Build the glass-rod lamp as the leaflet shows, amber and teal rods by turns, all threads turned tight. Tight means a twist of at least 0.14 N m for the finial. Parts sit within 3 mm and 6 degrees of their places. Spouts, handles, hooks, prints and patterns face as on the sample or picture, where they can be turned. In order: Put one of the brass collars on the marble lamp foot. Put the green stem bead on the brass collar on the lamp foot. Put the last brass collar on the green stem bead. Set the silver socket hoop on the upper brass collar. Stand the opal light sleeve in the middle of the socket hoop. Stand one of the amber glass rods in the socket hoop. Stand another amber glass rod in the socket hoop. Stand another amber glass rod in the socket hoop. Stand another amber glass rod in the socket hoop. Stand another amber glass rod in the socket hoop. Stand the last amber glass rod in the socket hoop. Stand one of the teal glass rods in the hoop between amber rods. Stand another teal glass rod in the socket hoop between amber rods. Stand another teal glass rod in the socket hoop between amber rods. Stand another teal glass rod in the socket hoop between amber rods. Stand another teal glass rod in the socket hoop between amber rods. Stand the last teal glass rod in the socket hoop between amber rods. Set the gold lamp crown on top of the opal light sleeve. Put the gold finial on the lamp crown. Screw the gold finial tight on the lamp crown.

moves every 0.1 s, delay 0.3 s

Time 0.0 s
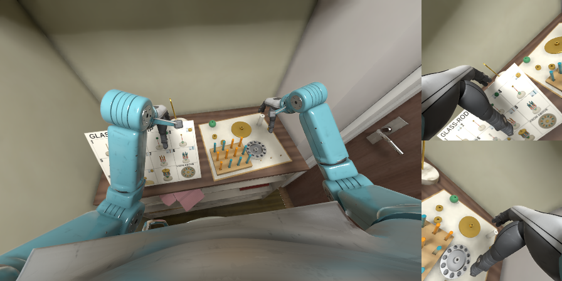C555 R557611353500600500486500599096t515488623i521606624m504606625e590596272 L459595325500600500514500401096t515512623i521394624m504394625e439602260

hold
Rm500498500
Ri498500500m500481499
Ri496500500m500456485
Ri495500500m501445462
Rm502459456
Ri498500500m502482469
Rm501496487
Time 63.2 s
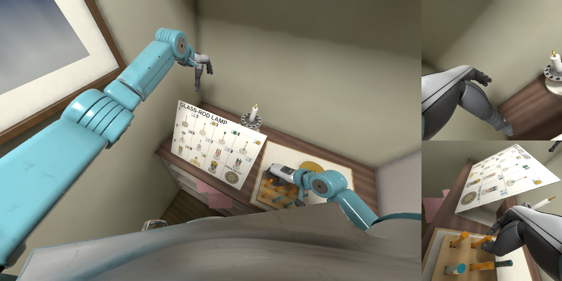C555 R563649300500600500443500582007t515531625i516562626m506543574e601592214 L490586387510599512454515413096t515512623i521394624m504394625e443552297

R500500500500497500500t500505498i501494498m500500499
Rt501510496i502488495m500500497
Rt501516494i502484493
Rt501517494m500500497
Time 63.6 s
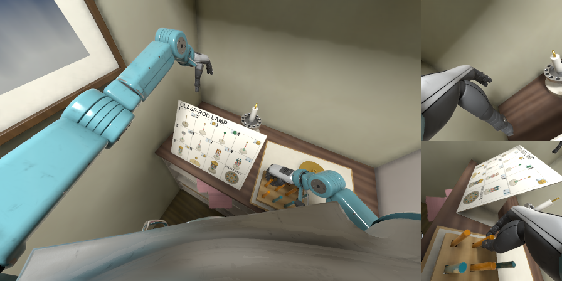C555 R563650300500600500440500580001t515534625i516557627m506543574e603591215 L490586387510599512454515413096t515512623i521394624m504394625e443552297

Ri503485494m500500497
R500499500m500500497
R500491500t502516494m500500497
R500481500
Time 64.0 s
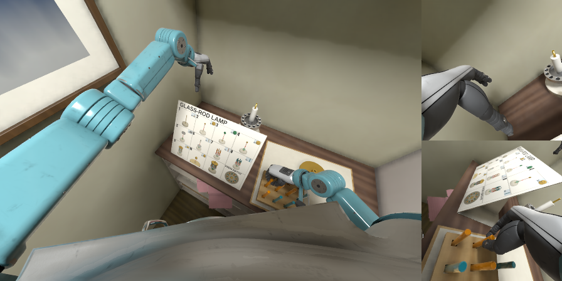C555 R563650300500600500439500579000t515535624i516556626m506544570e603591215 L490586387510599512454515413096t515512623i521394624m504394625e443552297

R501467501t503511496i500489496m500500497
R501456503t503507498i500493498m500500497
R503450509m500500497e513493514
R505450517t503510497i501491497m500501497
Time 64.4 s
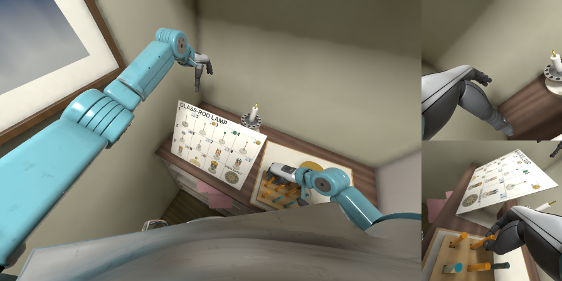C555 R563642300500600500439500579000t514535624i517556626m507544567e605589215 L490586387510599512454515413096t515512623i521394624m504394625e443552297

R507457529t502511497i501489496
R509465539501501500500t502513496i502488495
R510474546t502514496i502487495
R509481549501501501500t502513496i502488496
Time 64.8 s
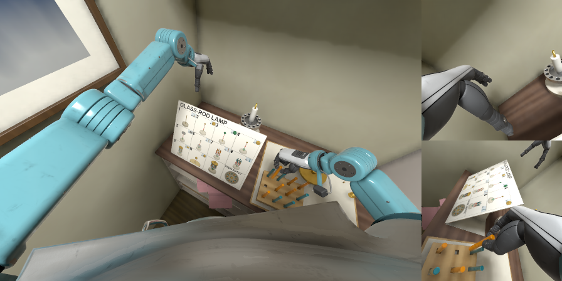C555 R565622307500600500439500579001t515535624i516557626m507545564e612587226 L490586387510599512454515413096t515512623i521394624m504394625e443552297

R508487552t502507498i501493498m500500499
R507491554501501500500t502509497i502491497e495498549
R506494555501501500500t502510497i502489496e489500547
R503496555501501500500t501512496i502487495e484500546
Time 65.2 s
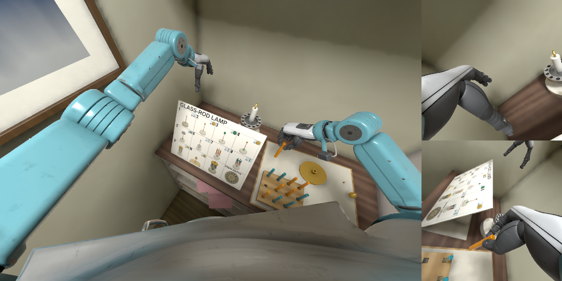C555 R569613328499600501440499580001t516535624i516557626m507545563e615584248 L490586387509599512454515413096t515512623i521394624m504394625e443552297

R500498555501501500500t502514496i502486495e480499545
R497500554501501500500t502515495i503485494e476499545
R493502554502501500500t502516495i503484494
R489503554
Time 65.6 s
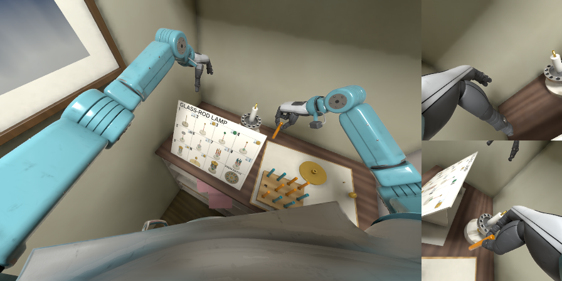C555 R571611352499600501442499581001t516535624i516556626m507545562e609583269 L490586387509599512454515413096t515512623i521394624m504394625e443552297

R484504553
R480505551501501500500
R478507546
R479509538
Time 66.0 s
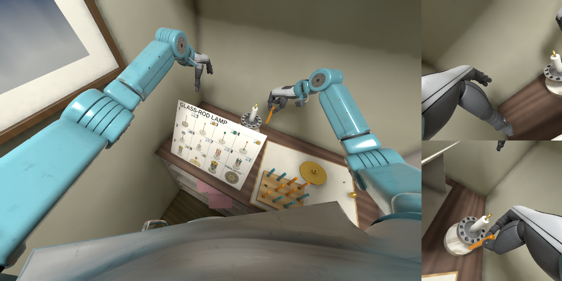C555 R567611375499600502442498582000t516536624i517557626m507545562e596580288 L490586387509599512454515413096t515512623i521394624m504394625e443552297

R484510524
R491510512
R496507504t503513496i501486495
Rt502508498i500491497
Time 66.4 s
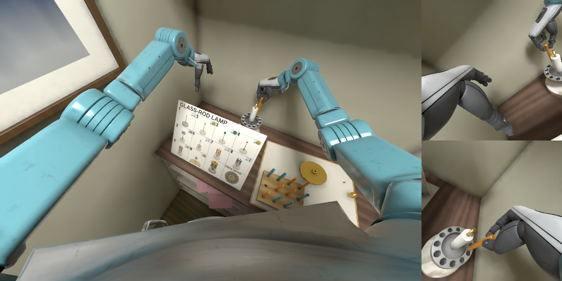C555 R559614391499600501443498582000t516536624i517557626m507545562e582573301 L490586387510599512454515413096t515512623i521394624m504394625e443552297

R499501500t502507498i500493497
Rm500500501
hold
hold
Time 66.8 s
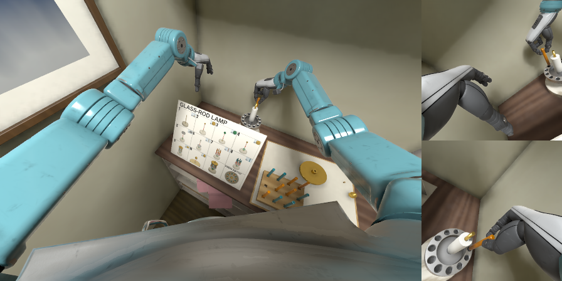C555 R558616392499600502443498582001t516535625i516557626m507545562e580573302 L490586387510599512454515413096t515512623i521394624m504394625e443552297

R500501500
R500503501499500499500
R500505501498500499500
R500506501
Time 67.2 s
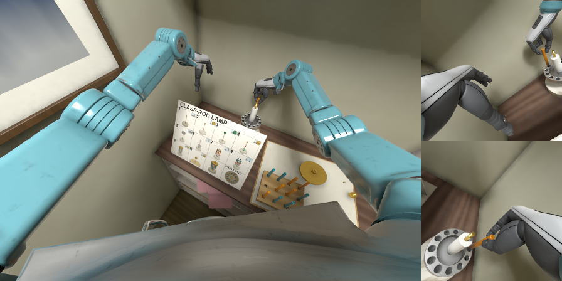C555 R558616392499600502443497582001t517535625i516557625m507545563e580573302 L490586387510599512454515413096t515512623i521394624m504394625e443552297

R500506500
R500506500
R500506500
R499505500
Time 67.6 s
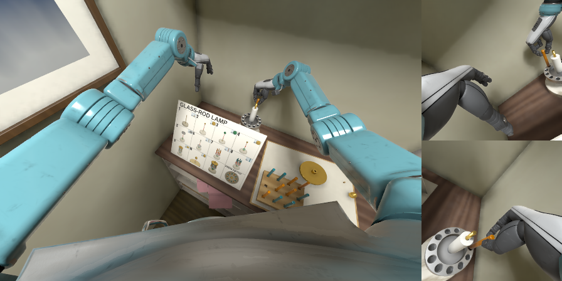C555 R558619392500600501443499582001t517535625i516557625m507545563e579572303 L490586387510599512454515413096t515512623i521394624m504394625e443552297

R500506500
R500506500
R500505500
R500505500
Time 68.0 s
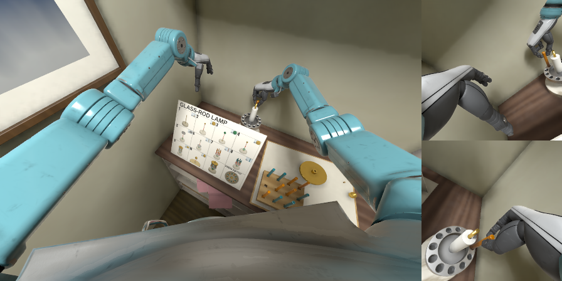C555 R558621392500600501443499582001t517535625i516557625m507545563e578572303 L490586387510599512454515413096t515512623i521394624m504394625e443552297

R500505500
R500504500t500508498i501492498
hold
hold
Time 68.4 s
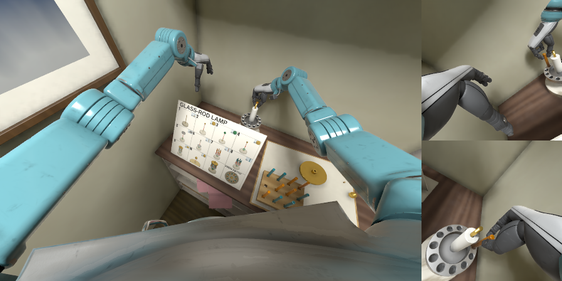C555 R558624392500600501443499582001t517535625i516557625m507545563e577573303 L490586387510599512454515413096t515512623i521394624m504394625e443552297

hold
R500500500500501500500t500506498i501493498
R500500500500503500500t500503499i500497499
Rt500499500i500501500
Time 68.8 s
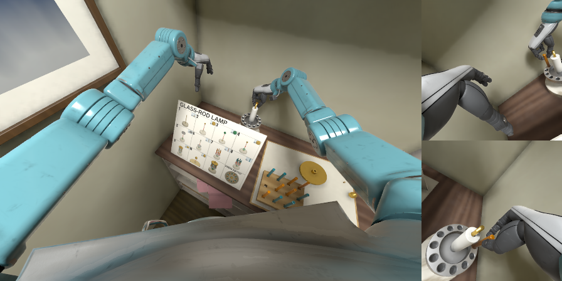C555 R558624392500600501443499582001t516535625i516557626m507545563e577573303 L490586387510599512454515413096t515512623i521394624m504394625e443552297

hold
Rt500498500i500502500
Rt500498500i499502500
Rt500496500i499504500
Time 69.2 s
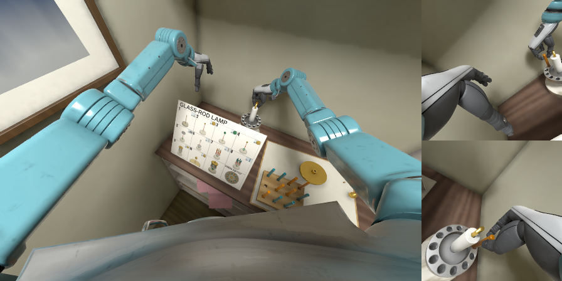C555 R558624392500600501445499584003t516534625i516559626m507545563e577573302 L490586387510599512454515413096t515512623i521394624m504394625e443552297

Rt500498500m500500502
Rm500499505
R500497500m500499504
R500489500m500498505
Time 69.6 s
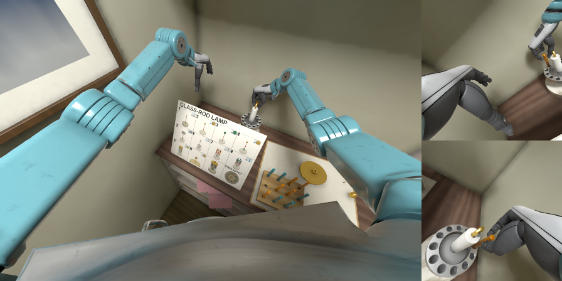C555 R558624392500600501445499584008t516531625i515562626m507545564e577573302 L490586387510599512454515413096t515512623i521394624m504394625e443552297

R502482498i500499499m500498504
R505481492m500499504
R510484482t499500500i500500499
R518489468i500501500m500500502
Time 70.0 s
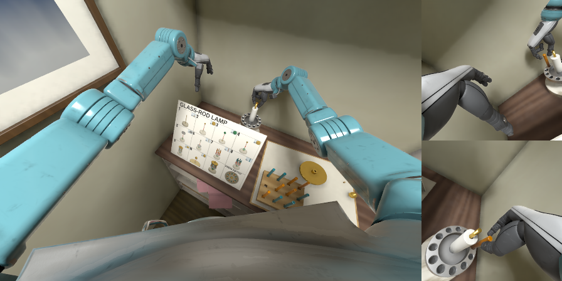C555 R558620392500600501445499584007t516531625i515563626m507542570e579573302 L490586387510599512454515413096t515512623i521394624m504394625e443552297

R524493456m499501502
R527495451500501500500
R527498450
R526500450499502500500m500501501
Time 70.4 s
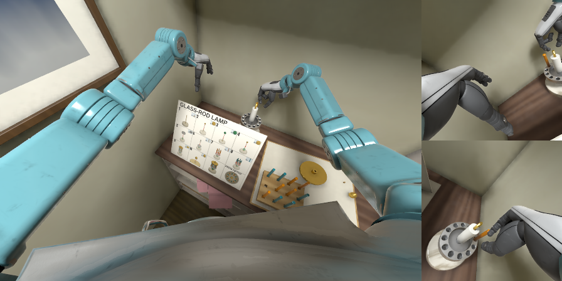C555 R565614379500600501445499584007t515530625i515563625m507542573e592580291 L490586387510599512454515413096t515512623i521394624m504394625e443552297

R526502451499503500500
R527504451499503501500
R526506450499504501500
R524508450499506500500e520496446
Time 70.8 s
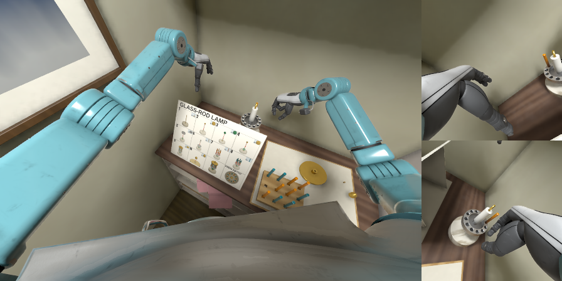C555 R577614358501600501448499586008t515530625i515563625m506543574e608583271 L490586387510599512454515413096t515512623i521394624m504394625e443552297

R522511450499508500500e511500444
R519516450499511500500e502506442
R516521451499514500500
R513525452499517500500
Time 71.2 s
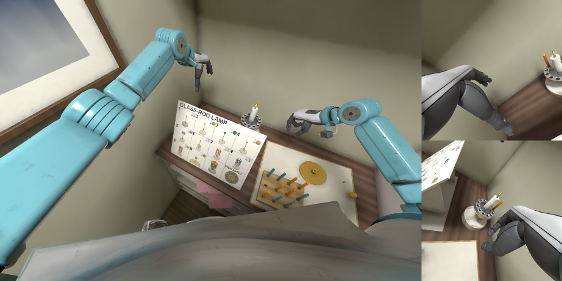C555 R587617336500600501456499590008t515530625i515563625m506543574e617582247 L490586387510599512454515413096t515512623i521394624m504394625e443552297

R511528452499518500500
R509530454499519500500
R506530460500517500500
R502526472500511499500
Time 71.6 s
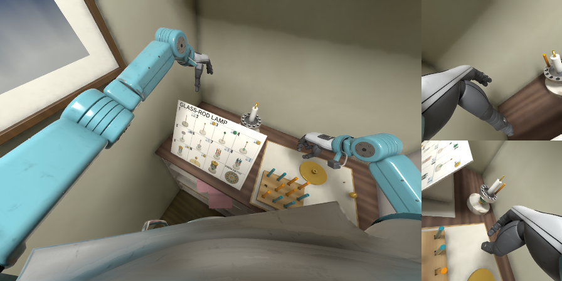C555 R593627315500600500478499598008t515530625i515563625m506543574e611586221 L490586387510599512454515413096t515512623i521394624m504394625e443552297

R500519485499506499500
R499510495499503500500
hold
hold
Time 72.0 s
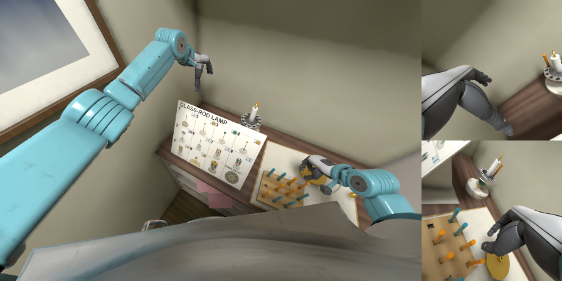C555 R594638303500600500496500600008t515530625i515563625m506543574e599589207 L490586387510599512454515413096t515512623i521394624m504394625e443552297

R497506500
R494512500
R493518500
R493521500
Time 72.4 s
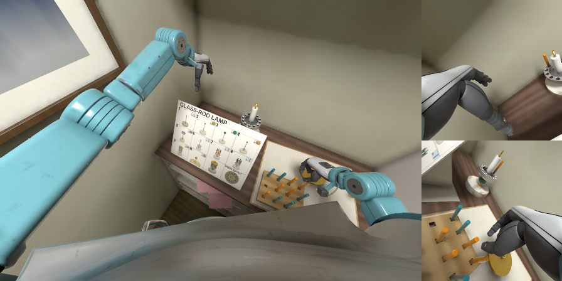C555 R594640302500600500497500600008t515530625i515563625m506543574e598590206 L490586387510599512454515413096t515512623i521394624m504394625e443552297

R495519500
R497514500t500504500i500497500
R499507500500501500500t500506500i500495500
R500502500500503500500t500506500
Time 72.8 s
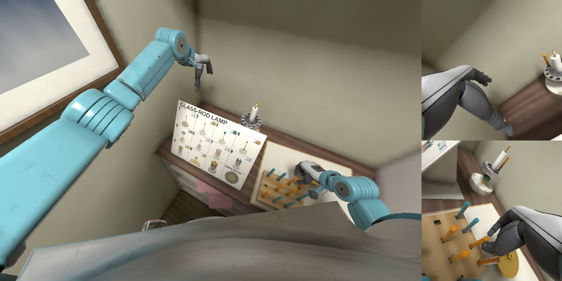C555 R591648302500600500497500600008t515530625i515563625m506543574e595593207 L490586387510599512454515413096t515512623i521394624m504394625e443552297

R500500500500503500500t500506500i500495500
R500500500500503500500t500503499i500497499
Rt501508497i502491497m500500498
Rt502514495i503486495m500500497
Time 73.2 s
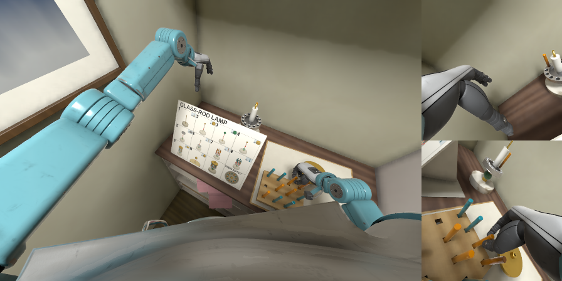C555 R591650302500600500500500600001t515535625i515560626m506544574e593594206 L490586387510599512454515413096t515512623i521394624m504394625e443552297

Rt502516494i503485494m500500497
Rt502516494i502485494m500500497
R500498500m500500497
R500491500m500500497
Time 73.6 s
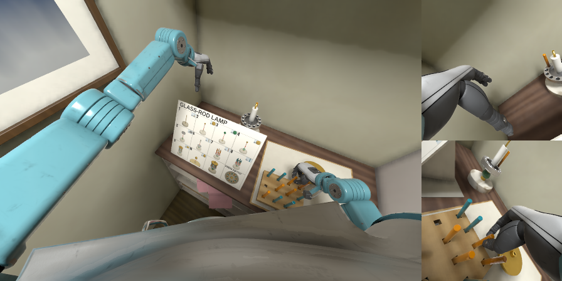C555 R591650302500600500502500600000t515537624i517558625m506544572e592595206 L490586387510599512454515413096t515512623i521394624m504394625e443552297

R500484500m500500497
R499477500
R499474502m500500497
R496475512
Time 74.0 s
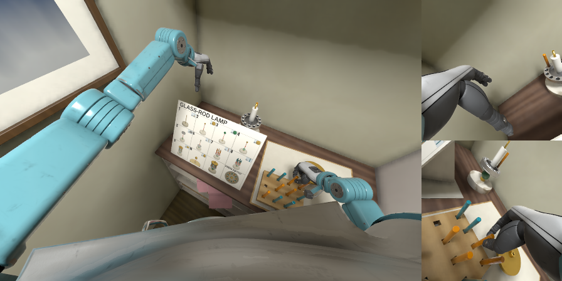C555 R591646302500600500502500600000t515537624i516558625m506544568e593594206 L490586387510599512454515413096t515512623i521394624m504394625e443552297

R491478524m500500497
R485482535
R481484543e499518549
R478485546m500501498
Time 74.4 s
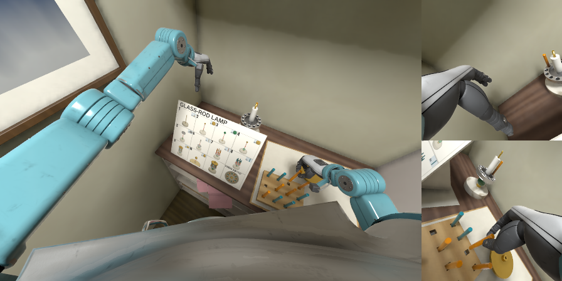C555 R589636307500600500502500600000t515537624i516558625m506544565e596595212 L490586387510599512454515413096t515512623i521394624m504394625e443552297

R476486546501499500500
R475487545
R473486543500499500500
R471485542500499500500
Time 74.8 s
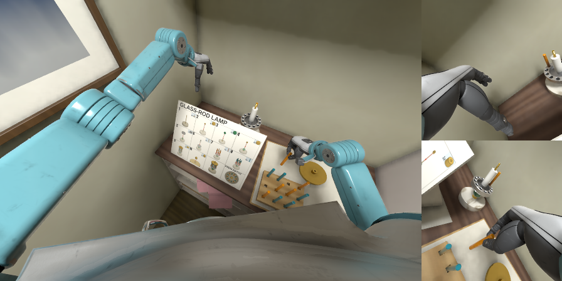C555 R580629326500600500501500600000t515537624i516558625m506545563e595602234 L490586387509599512454515413096t515512623i521394624m504394625e443552297

R469485541501498500500
R467484539
R467483538501498500500
R467484538501498500500
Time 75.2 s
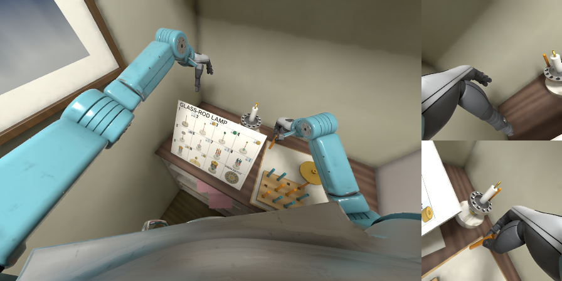C555 R567623345500600500499500600000t515537624i516558625m506545562e588603257 L490586387509599512454515413096t515512623i521394624m504394625e443552297

R467484539501498500500
R469485540501498500500
R471486541501498501500
R479490543501498501500
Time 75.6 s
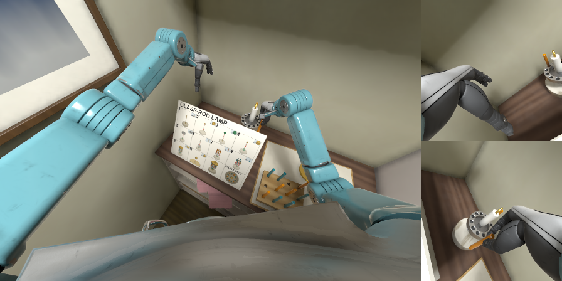C555 R553616362501600500497500600000t515537624i516558625m506545562e578599276 L490586387509599512454515413096t515512623i521394624m504394625e443552297

R488495544502498500500
R500501541
R508507535501499500500
R509510523
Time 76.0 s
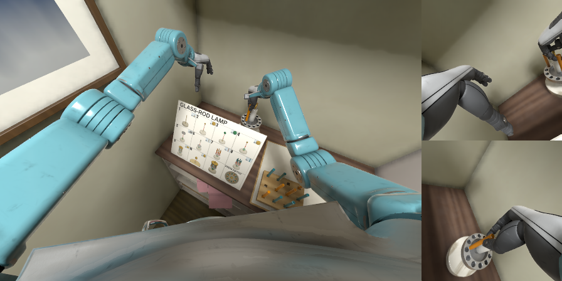C555 R543612380500600501494499600000t515537624i516558625m506545562e568590292 L490586387509599512454515413096t515512623i521394624m504394625e443552297

R507511512
R504507504
hold
hold
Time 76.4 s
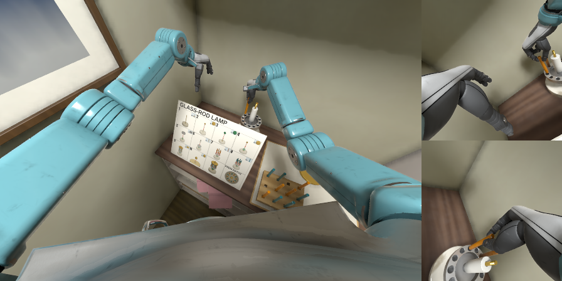C555 R546616391500600502493498600000t515537624i516558625m506545562e566584298 L490586387509599512454515413096t515512623i521394624m504394625e443552297

R501501500
R501503499501500501500
R500505498502500501500
R500505499
R501506499501500500500
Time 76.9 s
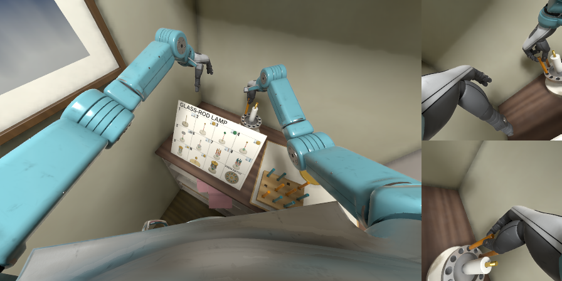C555 R547616391500600502493498600000t515537624i516558625m506545562e567584297 L490586387510599512454515413096t515512623i521394624m504394625e443552297

R500506500
R500506500
R500506500
R500506500
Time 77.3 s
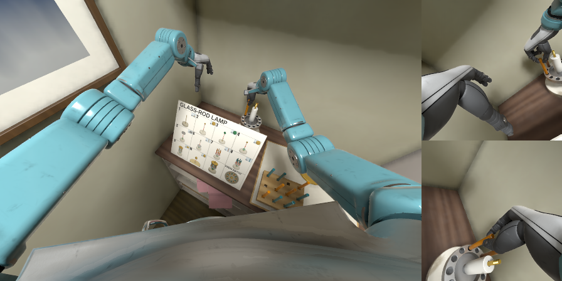C555 R547619391500600504493496600000t515537624i516558625m506545562e567586296 L490586387510599512454515413096t515512623i521394624m504394625e443552297

R500505500
R500505500
R500506500
R499506500
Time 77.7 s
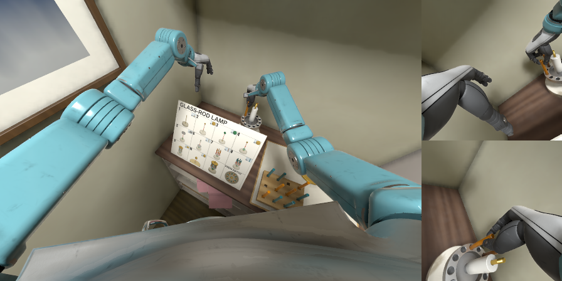C555 R547621391499600504493496600000t515537624i516558625m506545562e567586295 L490586387510599512454515413096t515512623i521394624m504394625e443552297

R500505500t501508497i501491497
R500503500500502500500t500501500i500499500
R500500500500503500500t500499500i500501500
Rt500499500i500502500
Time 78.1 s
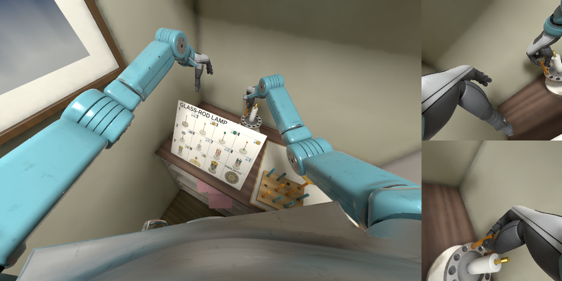C555 R547624391499600504493496600000t515537624i516558625m506545562e566587295 L490586387510599512454515413096t515512623i521394624m504394625e443552297

Rt500499500i500502500
Rt500498500i500502500
hold
R500496500t500498500m500500502
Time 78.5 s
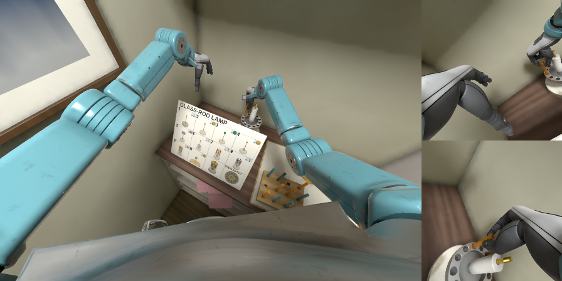C555 R547624391500600504496496600003t515535624i516560625m506545562e566587295 L490586387510599512454515413096t515512623i521394624m504394625e443552297

R500487500t500498500m500497504
R501478496t500497500i499501500m500500505
R502471488499498500500m500498506
R504469477499496500500m500500507
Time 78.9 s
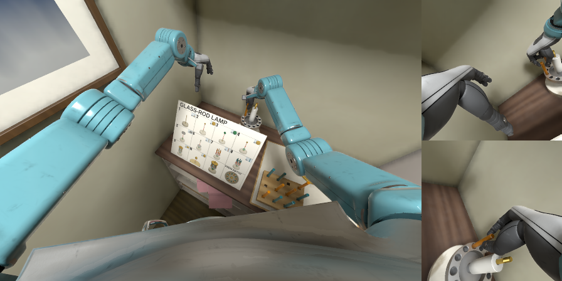C555 R547623391500600504495496600006t515533624i516562625m506545563e566586295 L490586387510599512454515413096t515512623i521394624m504394625e443552297

R508471464499495500500
R513476456498495500500m500501504
R518483452498495500500
R522491451498495500500
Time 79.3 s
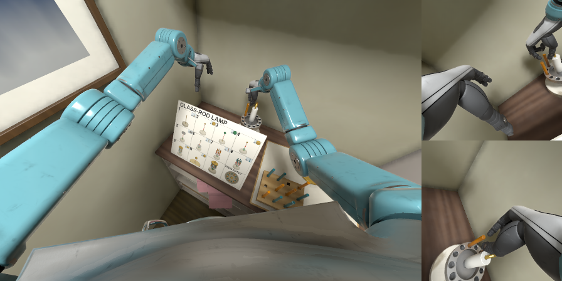C555 R548610384500600504492496600008t515530624i515563626m507543571e572589292 L490586387510599512454515413096t515512623i521394624m504394625e443552297

R526497452498496500500
R528502454498496500500
R529507454
R529511455499497500500
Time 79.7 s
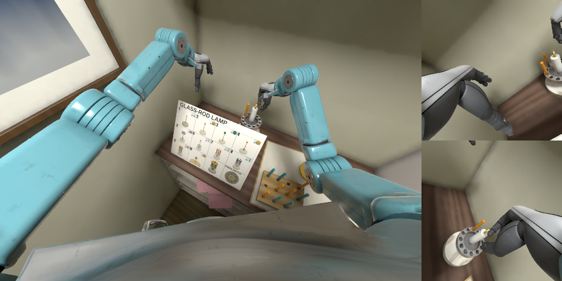C555 R556604363499600503485497599008t515530624i515563626m507543574e583595279 L490586387510599512454515413096t515512623i521394624m504394625e443552297

R528515455
R526518455498498500500e514507448
R523521454e508506446
R518524455499499499500e503504442
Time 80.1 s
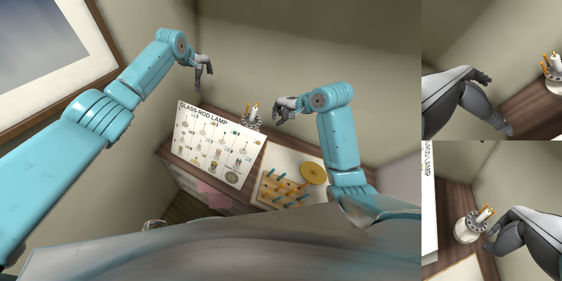C555 R568607344499600502480498598008t515530624i515563626m507544574e594599259 L490586387510599512454515413096t515512623i521394624m504394625e443552297

R513526455e498501440
R509528455499499500500e493499440
R505530455
R501531456
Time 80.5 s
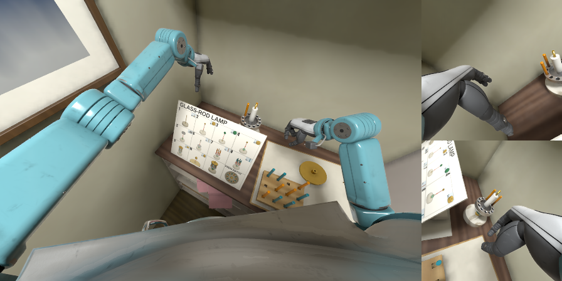C555 R577617324500600501479499598008t515530624i515563626m507544574e596601234 L490586387510599512454515413096t515512623i521394624m504394625e443552297

R498532458
R496530465
R496525477
R497517488
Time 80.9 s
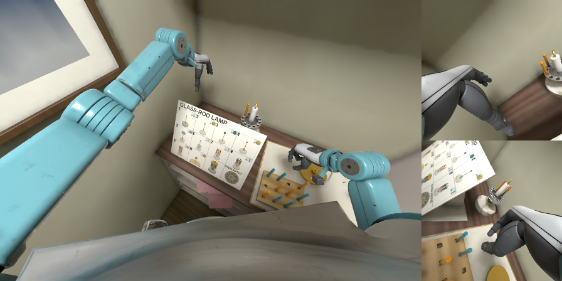C555 R579630304500600500478500598008t515530624i515563626m507544574e589598209 L490586387510599512454515413096t515512623i521394624m504394625e443552297

R498508496
hold
R500500500
hold
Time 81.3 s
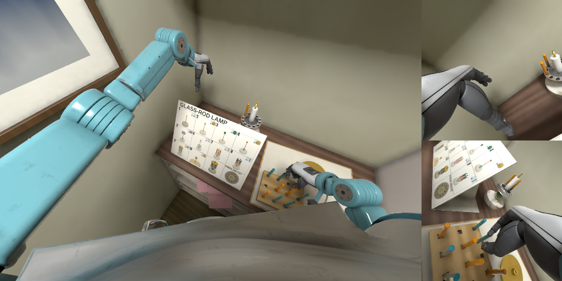C555 R578639296500600500478500598008t515530624i515563626m507544574e585595201 L490586387510599512454515413096t515512623i521394624m504394625e443552297

R499502500
R496508499
R494514499
R492520498
R493521499e497500498
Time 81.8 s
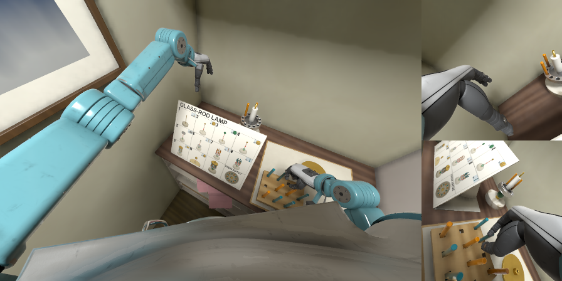C555 R577641295500600500478500598008t515530624i515563626m507544574e584595201 L490586387510599512454515413096t515512623i521394624m504394625e443552297

R496517499e504497499
R499511499t501505500i501494500e504498499
R500505500500501500500e499500499
R500501500500503500500t500505500i501494500e497501499
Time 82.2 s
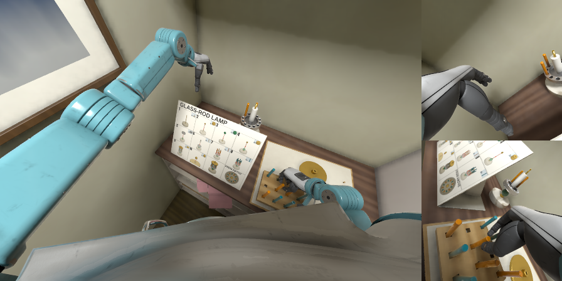C555 R574649295500600500478500598008t515530624i515563626m507544574e583596200 L490586387510599512454515413096t515512623i521394624m504394625e443552297

R500499500500504500500t500505500i501494500e499500498
Rt500505498i501494498e501499499
R500500500500501500500t501511496i502489495m500500497
Rt502516494i503484493
